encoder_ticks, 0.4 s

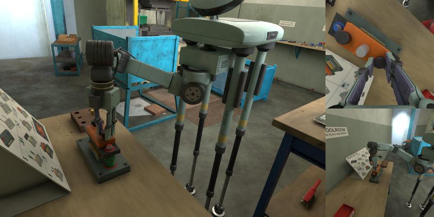R joints 53 105 -70 101 -71 105 -152, 693 4 142, 0 0 -100, -43 90 0, 25. Torso joints 615. Base. Camera 1000 522 523, -67 -60 -44, -69 72 7
2646,3248,1246,3195,1245,3248,322,25,615,0,0,2048

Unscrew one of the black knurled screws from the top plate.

2646,3249,1246,3195,1245,3247,323,40,615,0,0,2048
